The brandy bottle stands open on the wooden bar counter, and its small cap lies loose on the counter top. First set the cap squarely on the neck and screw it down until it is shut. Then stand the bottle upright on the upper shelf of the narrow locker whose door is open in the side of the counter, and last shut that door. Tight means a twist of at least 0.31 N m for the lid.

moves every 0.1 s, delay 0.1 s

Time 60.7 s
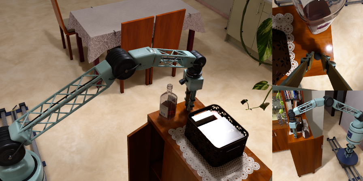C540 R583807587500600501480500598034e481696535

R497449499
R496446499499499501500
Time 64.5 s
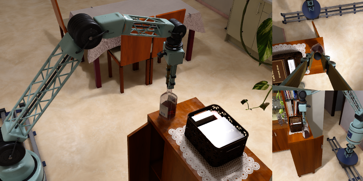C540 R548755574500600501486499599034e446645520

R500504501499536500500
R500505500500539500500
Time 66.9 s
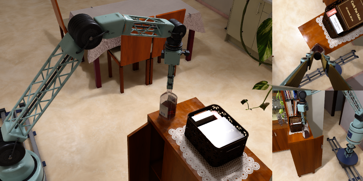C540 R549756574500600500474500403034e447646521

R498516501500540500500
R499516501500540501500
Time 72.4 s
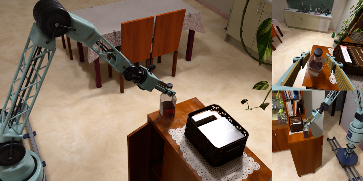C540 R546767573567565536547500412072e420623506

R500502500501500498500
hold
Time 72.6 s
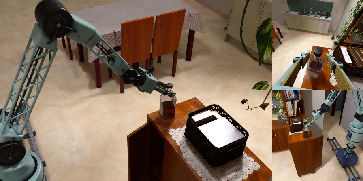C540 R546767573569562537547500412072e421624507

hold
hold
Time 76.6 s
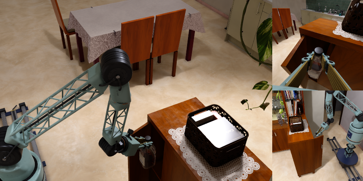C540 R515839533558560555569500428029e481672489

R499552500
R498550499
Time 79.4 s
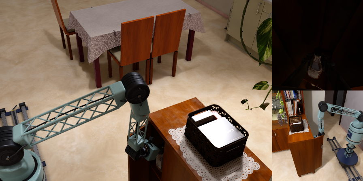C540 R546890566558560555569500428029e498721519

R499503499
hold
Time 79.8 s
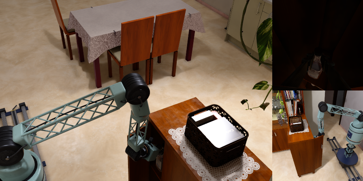C540 R546891566558560555569500428029e498721519

R500498500
hold
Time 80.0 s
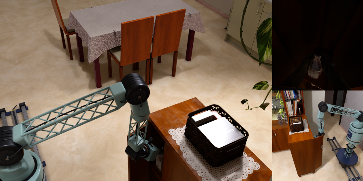C540 R546891566558560555569500428029e498721519

hold
R499498499
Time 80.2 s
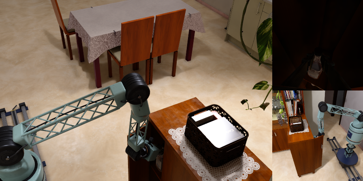C540 R546891566558561555569500428029e498721519

hold
hold
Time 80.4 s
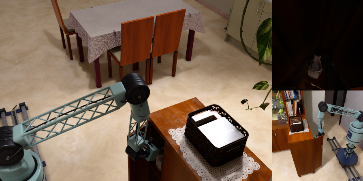C540 R546891566558560555569500428029e498721519

hold
hold
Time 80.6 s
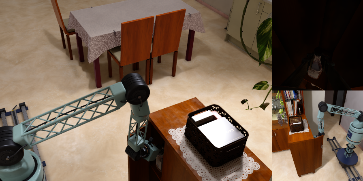C540 R546891566558560555569500428029e498721519

hold
R500500500500500500525
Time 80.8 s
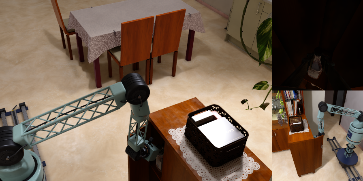C540 R546891566558561555569500428029e498721519

hold
hold
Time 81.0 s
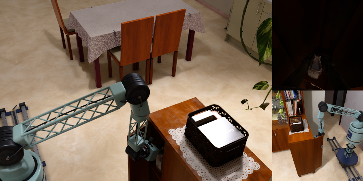C540 R546891566558561555569500428029e498721519

hold
hold
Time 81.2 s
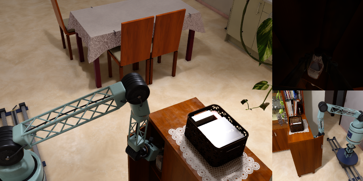C540 R547890566558561555569500428052e498721519

hold
R495501496
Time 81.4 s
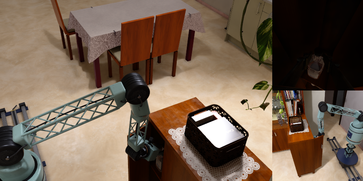C540 R546890566558561555569500428054e498721519

R487503488
R478503479
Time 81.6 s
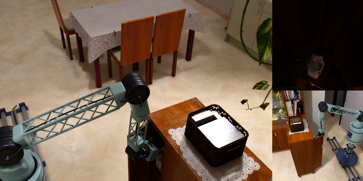C540 R546891565558561555569500428054e498721519

R471501472
R465501466501500500489
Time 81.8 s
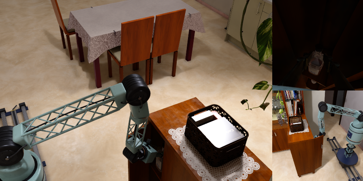C540 R541891561558561555569500428054e499722517

R463502463
R463504461501499500477
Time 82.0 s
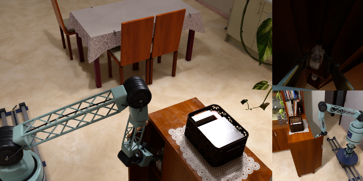C540 R534891554558561554569500427054e501723512

R463506461500499500500
R463509462500500501484
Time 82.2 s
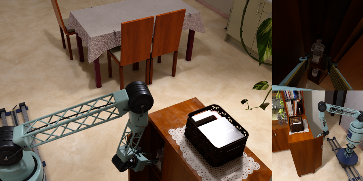C540 R526892545558560555569500427036e503726506

R460512466500502501500
R458516471500504502490
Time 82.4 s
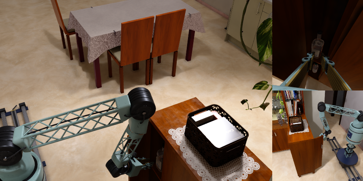C540 R517893537558561554568499427022e506730498

R456520477499505502500
R455522482498507502496
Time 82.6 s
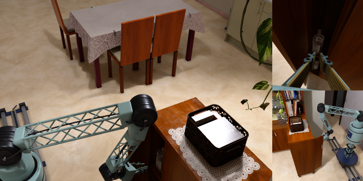C540 R508896531559562552566500425011e508737494

R455522487498508502500
R458520496498509502495
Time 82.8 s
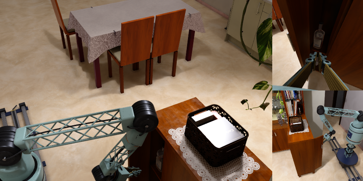C540 R499901527560563549563500422004e509746496

R463517506499510501500
R469513513499510501500
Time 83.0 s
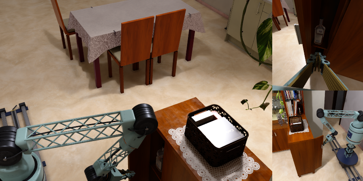C540 R489905525562565544558501419000e508757503

R475510515499509500500
R479508516499509499500
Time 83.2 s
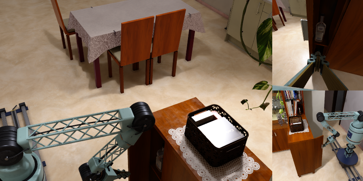C540 R483908528564566540552501415000e505765518

R481507518499509499500
R483506519499509499500
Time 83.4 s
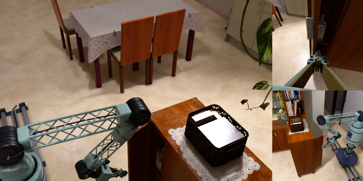C540 R478909531566566536548501412000e499770533

R485506520499508499500
R491505522499508500500
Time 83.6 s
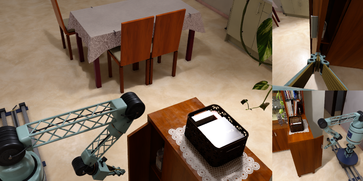C540 R475910535568566533543501410000e491773549

R502504524499507500500
R512503524499505500500
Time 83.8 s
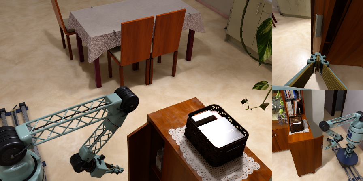C540 R473912539570566529538501408000e483773562

R518502520
R518500515
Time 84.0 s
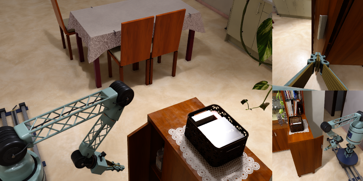C540 R475912544571565527535501406000e477769570

R514499511
R509499507
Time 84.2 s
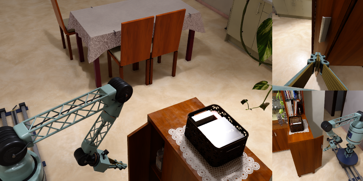C540 R479913548571565526534500406000e476765572

R504500503
hold
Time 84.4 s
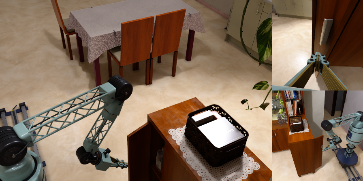C540 R481912549571566526534500406000e476762572

hold
R505498494
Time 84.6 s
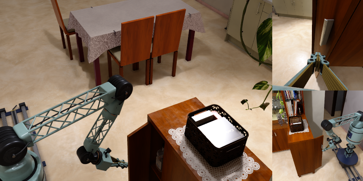C540 R482912550571566526534500406000e476761572

R511496488
R515497484
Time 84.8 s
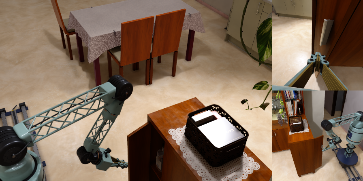C540 R482912549571566526534500406000e477761570

R516499484500500499500
R520500481501500498500
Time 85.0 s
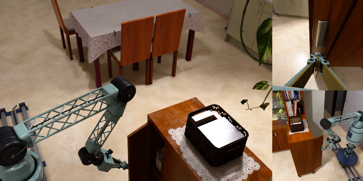C540 R485911545571566526534500406000e482760564

R524500480501500498500
R527500480501500498500
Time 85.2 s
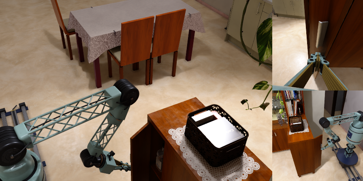C540 R489911542572565525534500406000e487760557

R528500483501499498500
R528501486501499498500
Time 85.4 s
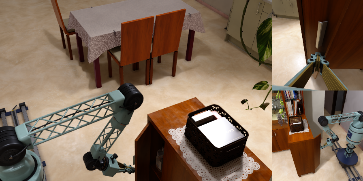C540 R495911537573564526534500406000e492760547

R529500488501500498500
R528500492501500498500
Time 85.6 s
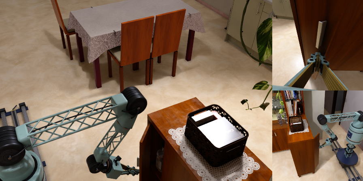C540 R503912533574562527534500406000e498758535

R527500493501500498500
R526500496501500498500
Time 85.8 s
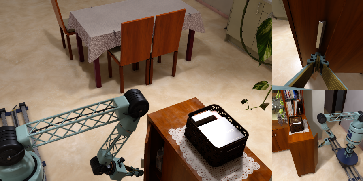C540 R509912532575561527534500406000e500757530

R524500498
R522500500501500499500
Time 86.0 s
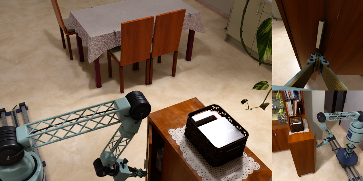C540 R513912531575560527534500406000e501757528

R521499501501500498500
R520499502
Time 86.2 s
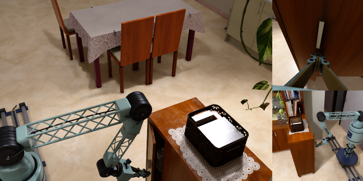C540 R519912531576558528534500406000e502755524

R518500503
R515500503
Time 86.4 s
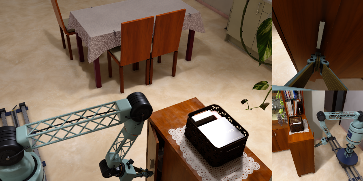C540 R523912531577558528534500406000e503755523

R512500503
R511499503
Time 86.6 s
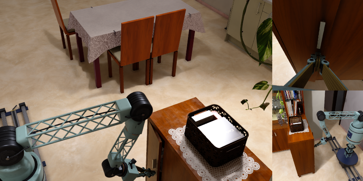C540 R526912532577558528534500406000e503753523

R511500503
R510500503
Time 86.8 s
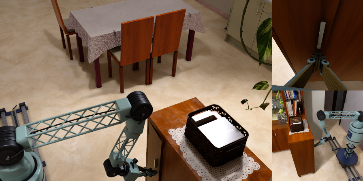C540 R529912533577558528534500406000e503752522

R509500503
hold
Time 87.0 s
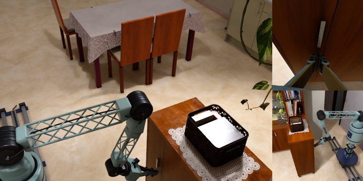C540 R531912533577558528534500406000e503751522

hold
R500499500500500499500
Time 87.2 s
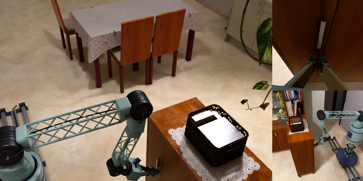C540 R532912534577558528534500406000e503751522

hold
R500500500
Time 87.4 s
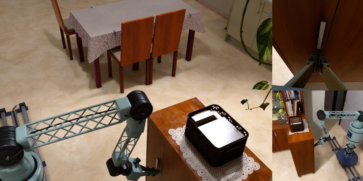C540 R532912534577557528534500406000e503751522

R499500500500500500510
R496499498
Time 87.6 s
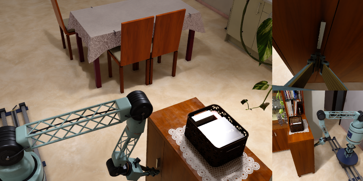C540 R532912534577557528534500406000e503751522

R493497496500500500525
R488494494
